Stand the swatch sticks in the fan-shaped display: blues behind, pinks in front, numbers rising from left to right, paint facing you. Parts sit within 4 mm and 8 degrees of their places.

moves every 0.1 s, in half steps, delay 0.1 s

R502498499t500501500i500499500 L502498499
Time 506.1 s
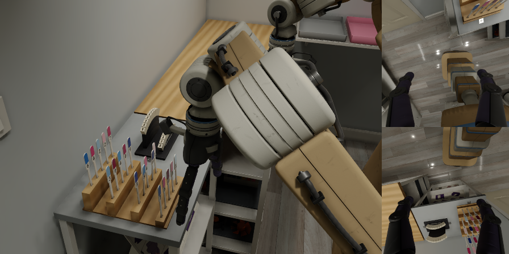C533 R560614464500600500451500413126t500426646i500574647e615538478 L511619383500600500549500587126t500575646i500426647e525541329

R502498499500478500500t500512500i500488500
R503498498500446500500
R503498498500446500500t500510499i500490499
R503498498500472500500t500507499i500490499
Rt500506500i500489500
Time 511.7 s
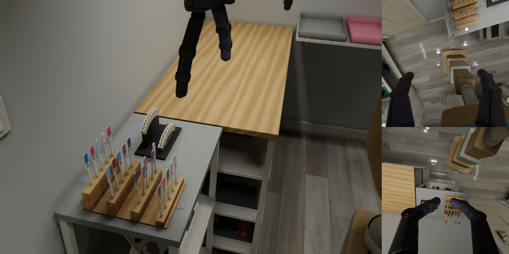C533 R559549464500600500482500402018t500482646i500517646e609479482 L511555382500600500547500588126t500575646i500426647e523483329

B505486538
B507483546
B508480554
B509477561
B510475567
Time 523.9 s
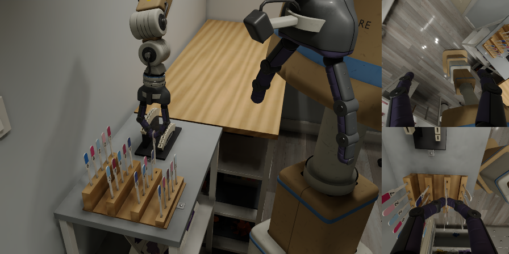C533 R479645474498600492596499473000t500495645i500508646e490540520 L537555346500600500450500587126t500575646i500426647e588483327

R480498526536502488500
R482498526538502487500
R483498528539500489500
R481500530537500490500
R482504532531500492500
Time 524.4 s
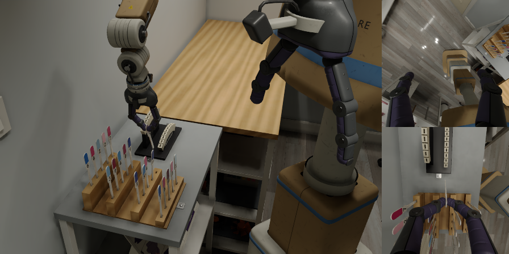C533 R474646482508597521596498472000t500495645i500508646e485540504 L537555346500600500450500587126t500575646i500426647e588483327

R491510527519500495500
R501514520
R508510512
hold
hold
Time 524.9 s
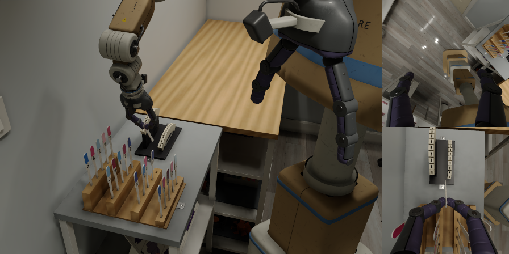C533 R472649487512594532596498471000t500495645i500508646e484544496 L537555346500600500450500587126t500575646i500426647e588483327

hold
R503502503
R505508509
R508512514
R508514512
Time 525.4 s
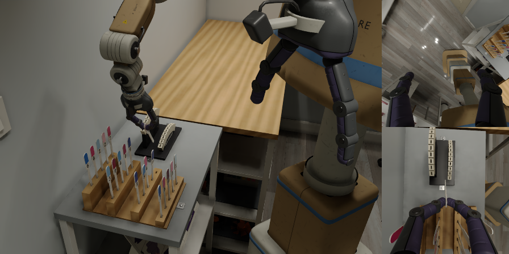C533 R473651489512594533596498471000t500495645i500508646e485545497 L537555346500600500450500587126t500575646i500426647e588483327

R507512509
R506506507
R505502503
hold
hold
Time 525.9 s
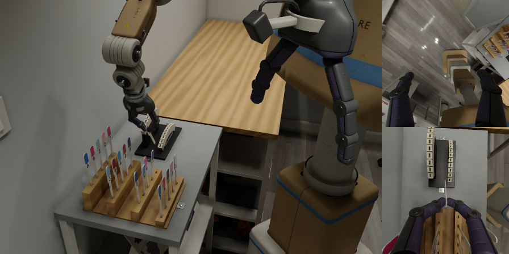C533 R473653491512594533596498472000t500495645i500508646e485547497 L537555346500600500450500587126t500575646i500426647e588483327

hold
R514496498
R524498496
R524500496
R516502500
R511502501
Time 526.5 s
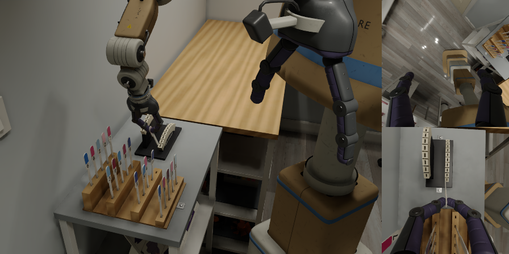C533 R476654490511594533596498472000t500495645i500508646e485547498 L537555346500600500450500587126t500575646i500426647e588483327

R507502502
R505504503
R504504505
R504504505
R505506505
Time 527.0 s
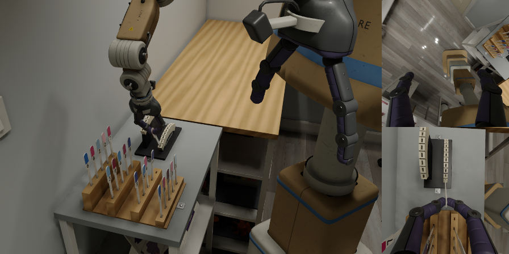C533 R478655491512594532596498471000t500495645i500508646e485548498 L537555346500600500450500587126t500575646i500426647e588483327

hold
R502498501
R502496499
hold
R504498499
R505506505
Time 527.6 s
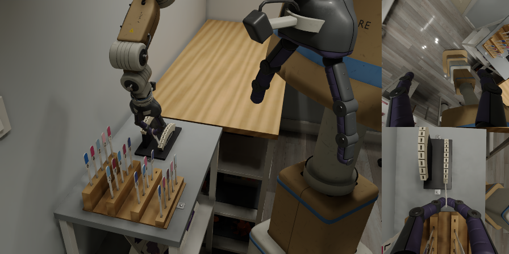C533 R478657492512594532596498471000t500495645i500508646e486549499 L537555346500600500450500587126t500575646i500426647e588483327

R505512511
R505514511
R507512509t500511495i500483492
Rt500504499i500494498
Rt500499500i500501500
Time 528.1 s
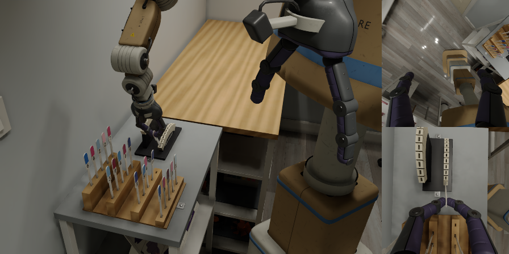C533 R478660494512594532596498471000t500495645i500508646e486551499 L537555346500600500450500587126t500575646i500426647e588483327

Rt500497500i500503500
Rt500495500i500505500
Rt500492500i500506500
Rt500494500i500503500
hold
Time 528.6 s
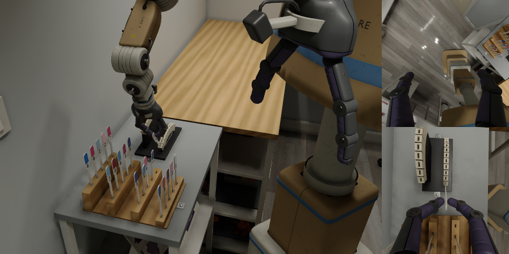C533 R478660494512594532596498471008t500488646i500513646e486551499 L537555346500600500450500587126t500575646i500426647e588483327

R501494498t500496500i500503500
R499476488
R491458475498500501500
R472444464488500503500
R453438457479500506500
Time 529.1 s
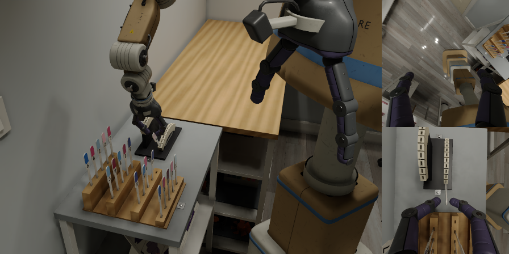C533 R477656491511594532596498472018t500482646i500517646e486549499 L537555346500600500450500587126t500575646i500426647e588483327

R441438458472500510500
R440448463468500511500
R437452461464498512500
R438458463464498512500
R434468464466500513500
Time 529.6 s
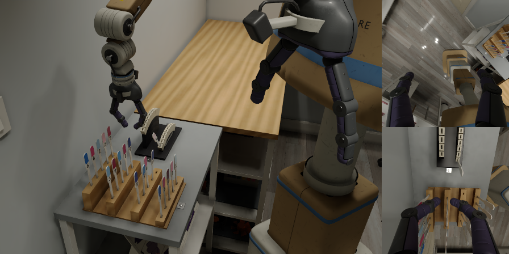C533 R460641479502600503596499473018t500482646i500517646e486538511 L537555346500600500450500587126t500575646i500426647e588483327

R434484464470500512500
R451510472481500507500
R470530481490500503500
R487538491
R499532498
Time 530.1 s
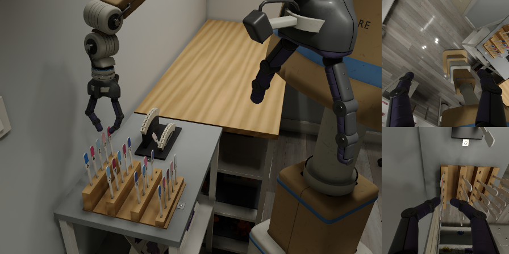C533 R446643471497599485596499473018t500482646i500517646e486542507 L537555346500600500450500587126t500575646i500426647e588483327

R504518501501500502500
hold
hold
hold
Rt500505500i500496500
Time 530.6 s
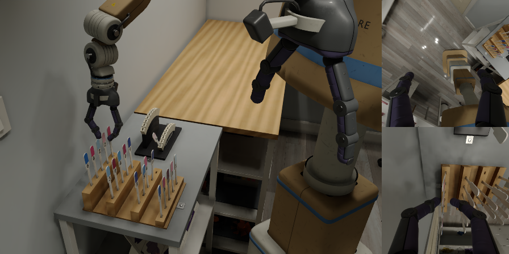C533 R446647471496599485596500473018t500482646i500517646e486544507 L537555346500600500450500587126t500575646i500426647e588483327

hold
Rt500505500i500496500
Rt500505500i500496500
Rt500504500i500496500
Rt500505500i500496500
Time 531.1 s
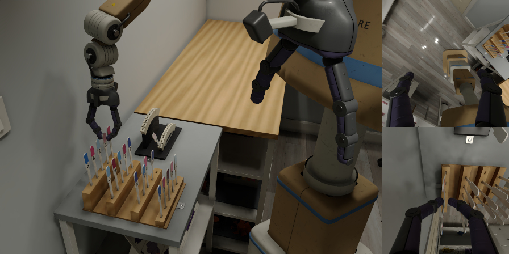C533 R446647471496599485596500473005t500490646i500511646e486544507 L537555346500600500450500587126t500575646i500426647e588483327

Rt500505500i500496500
Rt500504500i500496500
Rt500502499i500496499
Rt500507496i500487494
Rt500513493i500480489
Rt500515492i500478488
R504492499t500515492i500478488
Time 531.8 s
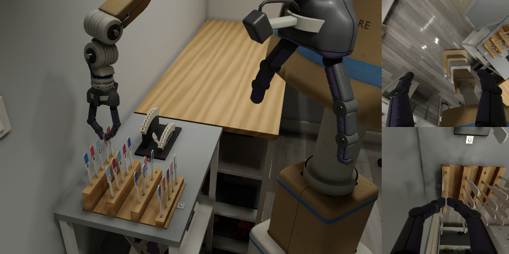C533 R446647471496599485596500473000t500494645i500507646e486544507 L537555346500600500450500587126t500575646i500426647e588483327

R504476499
R504460499
R508452500
R518456503502500499500
R536476511510500497500
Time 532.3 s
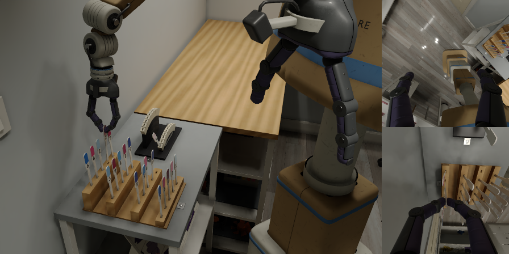C533 R447639472496599485596500473000t500494645i500507646e487539511 L537555346500600500450500587126t500575646i500426647e588483327

R554498524517500493500
R565512542526500491500
R567516556534500489500
R567518564536500486500
R568520566536502486500e493510475
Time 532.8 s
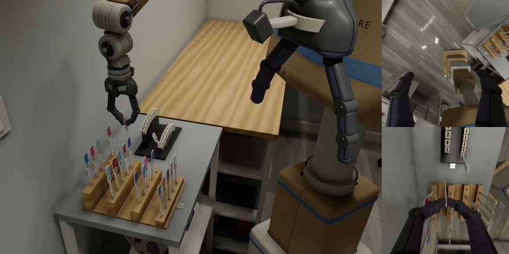C533 R463642484504599510596499473000t500494645i500507646e487539511 L537555346500600500450500587126t500575646i500426647e588483327

R565522563528500490500e496508485
R557522555519500495500e503512503
R542522538509500495500
R524520520
R513512509
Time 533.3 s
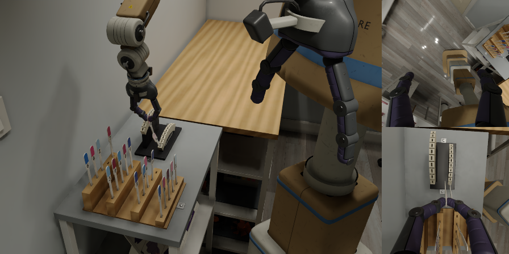C533 R475648497510596524596497472000t500494645i500507646e487541512 L537555346500600500450500587126t500575646i500426647e588483327

hold
hold
hold
R512498497
R521500494
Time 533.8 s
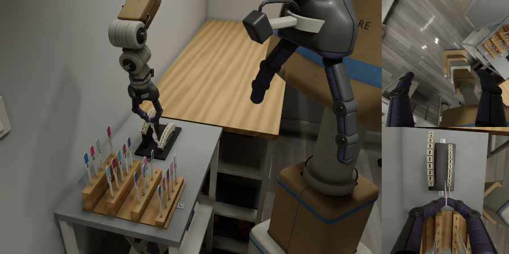C533 R476649497510596524596497472000t500494645i500507646e488543512 L537555346500600500450500587126t500575646i500426647e588483327

R522502496500502500500
R518502497
R510502499
R505504503
R503504503
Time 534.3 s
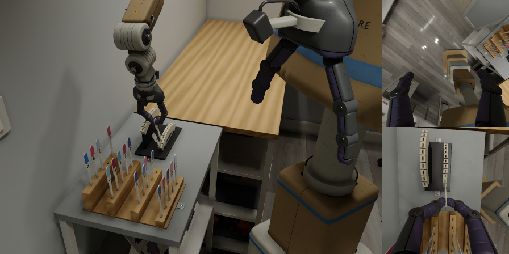C533 R479651497510596524596497472000t500494645i500507646e488543513 L537555346500600500450500587126t500575646i500426647e588483327

R503504503
R505506503
R505506505
hold
hold
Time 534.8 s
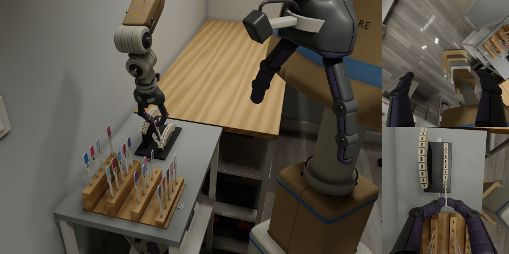C533 R480653498510596524596497472000t500494645i500507646e488545513 L537555346500600500451500587126t500575646i500426647e588483327

hold
R503508503
R504516507
R507516509
R506512507t500511495i500483492
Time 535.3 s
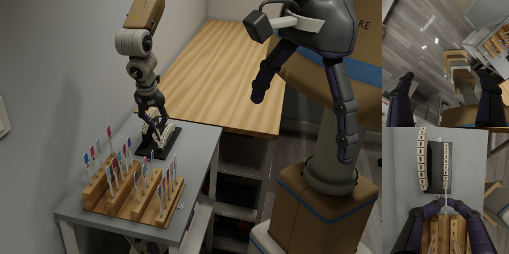C533 R480656499510596524596497471000t500494645i500507646e488547513 L537555346500600500450500587126t500575646i500426647e588483327

Rt500504499i500494498
Rt500499500i500501500
Rt500497500i500503500
Rt500495500i500505500
Rt500493500i500506500
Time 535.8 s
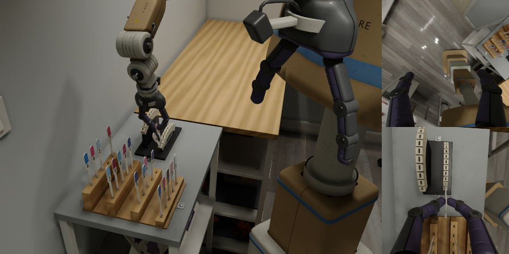C533 R480657500510596524596497472002t500492646i500510646e489547513 L537555346500600500450500587126t500575646i500426647e588483327

Ri500504500
hold
R503494497t500496500i500503500
R501478489
R500460479
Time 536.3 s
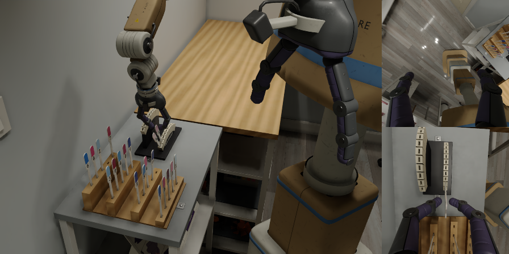C533 R480656500510596524596497472015t500484646i500516646e489547513 L537555346500600500451500587126t500575646i500426647e588483327

R509460456494500502500
R519468435489500505500
R532478414481500507500t500499500
R542488403475500509500e497500488
R545494399472498510500e496504486
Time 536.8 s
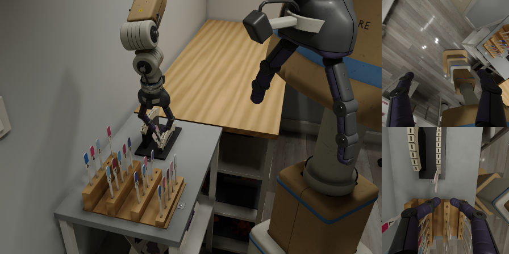C533 R484649483506599514596498472018t500482646i500517646e488544512 L537555346500600500450500587126t500575646i500426647e588483327

R545496399470498510500
R545500400472500510500
R538506411477500508500
R527520432486500504500
R517532456494500502500
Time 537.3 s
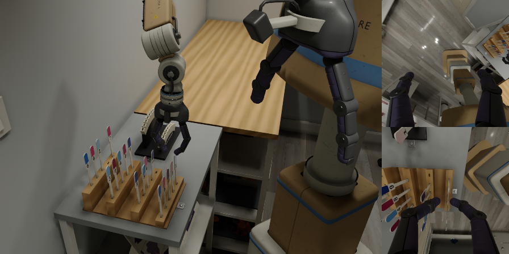C533 R495651456497600491596500473019t500482646i500517646e487549505 L537555346500600500450500587126t500575646i500426647e588483327

R507536481
R505534495
R502518501
hold
hold
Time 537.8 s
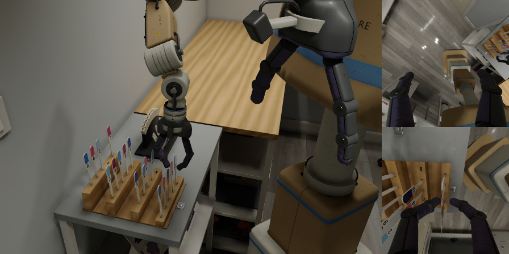C533 R495658453497600490596500473019t500482646i500517646e488554502 L537555346500600500450500587126t500575646i500426647e588483327

hold
Rt500504500i500496500
hold
Rt500504500i500496500
Rt500504500i500496500
Rt500504500i500496500
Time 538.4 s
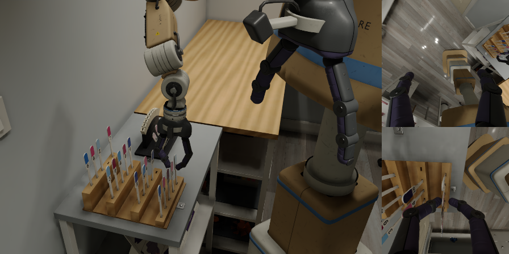C533 R495658453497599490596500473010t500486646i500513646e488554502 L537555346500600500450500587126t500575646i500426647e588483327

Rt500504500i500496500
Rt500504500i500496500
Rt500504500i500496500
Rt500504500i500495500
Rt500502499i500496498
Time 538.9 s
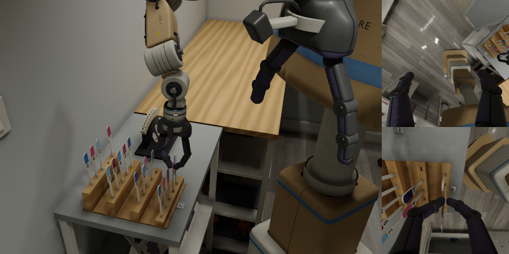C533 R495658453497599490596500473000t500492646i500509647e488554502 L537555346500600500450500587126t500575646i500426647e588483327

Rt500507496i500487494
Rt500513493i500480489
R502496499t500515492i500478488
R502480499
R502462501
R503452503e491468507
R498450507
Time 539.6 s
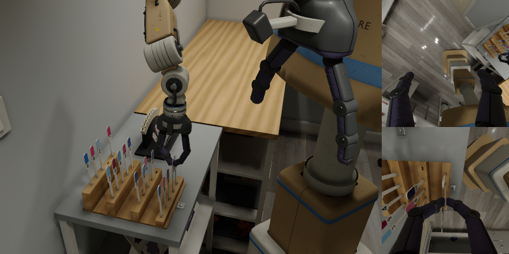C533 R495655453497599490596500473000t500493645i500506646e487552503 L537555346500600500450500587126t500575646i500426647e588483327

R482458524504500499500
R465468545508500498500
R452478565511500495500
R445486577515500494500
R442490582517500493500
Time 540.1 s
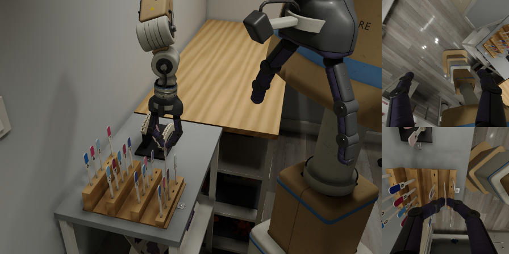C533 R488645462499600495596500473000t500493645i500506646e487544510 L537555346500600500450500587126t500575646i500426647e588483327

R442492582519500495500
R452494582519500495500e498482501
R462492581517502495500e498486501
R482488584517502495500
R505488586515500496500
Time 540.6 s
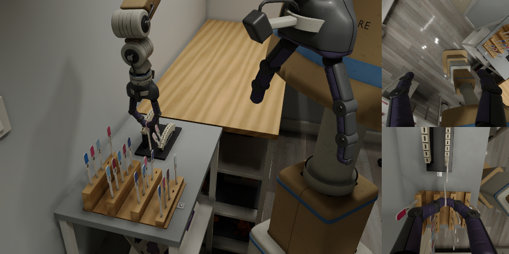C533 R474644485505599510596498472000t500493645i500506646e488539515 L537555346500600500450500587126t500575646i500426647e588483327

R517494578512500497500
R524502564
R521514540
R515520519
R507512504502500499500
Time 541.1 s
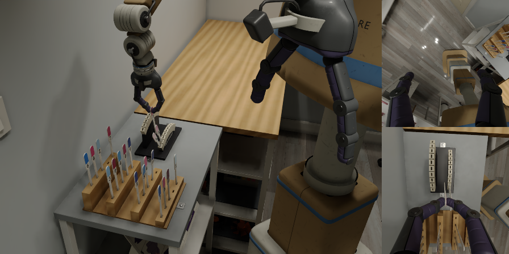C533 R477644504508598518596497472000t500493645i500506646e492539524 L537555346500600500451500587126t500575646i500426647e588483327

hold
hold
hold
hold
hold
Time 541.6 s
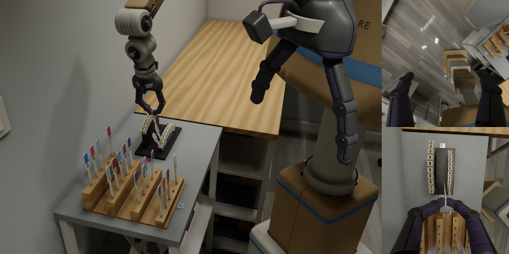C533 R477646505508598519596497472000t500493645i500506646e492540524 L537555346500600500450500587126t500575646i500426647e588483327

R514498498
R524500496
R524502496
R518502497499500498500
R510502499
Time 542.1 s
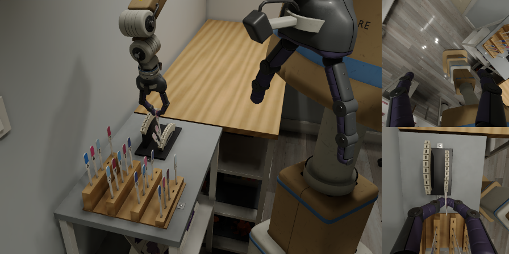C533 R481647504508598519596497472000t500493645i500506646e493540525 L537555346500600500450500587126t500575646i500426647e588483327

R506504500
R504504501
R503504503
R503506503
R505508503
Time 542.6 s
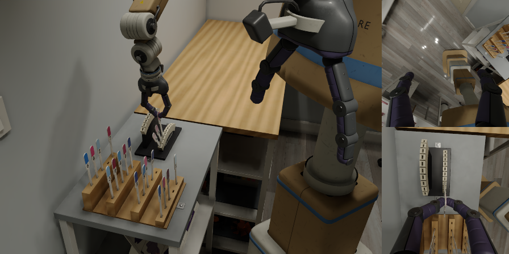C533 R482649505509598518596496472000t500493645i500506646e493541524 L537555346500600500450500587126t500575646i500426647e588483327

hold
hold
hold
R505506503
R505516505
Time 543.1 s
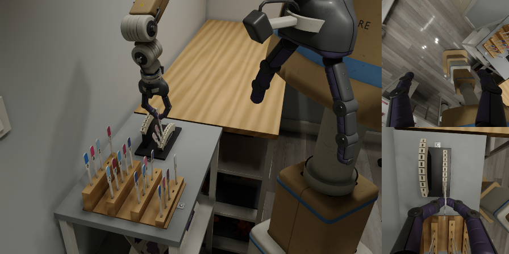C533 R482651505509598518596496472000t500493645i500506646e493542524 L537555346500600500450500587126t500575646i500426647e588483327

R504518507
R503512503t500511495i500483491
R505506503t500504499i500494498
Rt500499500i500501500
Rt500497500i500503500
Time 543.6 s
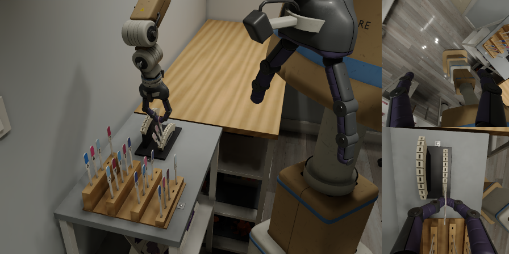C533 R482654506509598518596496472000t500493645i500506646e493544523 L537555346500600500450500587126t500575646i500426647e588483327

Rt500495500i500505500
Rt500494500i500506500
hold
hold
R501492498t500496500i500504500
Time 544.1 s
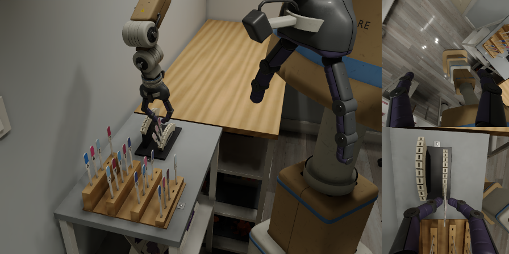C533 R482655507509598518596496472010t500486645i500513646e493544524 L537555346500600500451500587126t500575646i500426647e588483327

R500478494
R500462485t500497501
R499458467499500502500
R497464445495500504500
R495476422491500505500
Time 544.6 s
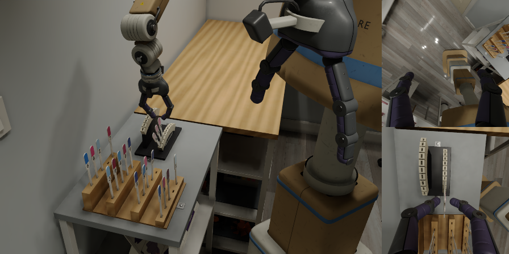C533 R482649503508598518596497472019t500482646i500517646e493541524 L537555346500600500450500587126t500575646i500426647e588483327

R494486404485498506500
R495492398483498507500
R497494397481500507500
R497496399481500507500
R498498401481498507500
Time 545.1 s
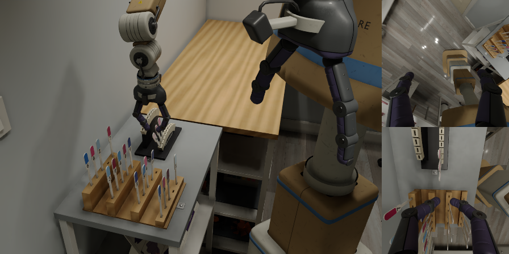C533 R479646475502600503596499473019t500481646i500517646e488543513 L537555346500600500450500587126t500575646i500426647e588483327

R495502408485498506500
R496508418489500505500
R497518445e492512455
R500528469
R501532487
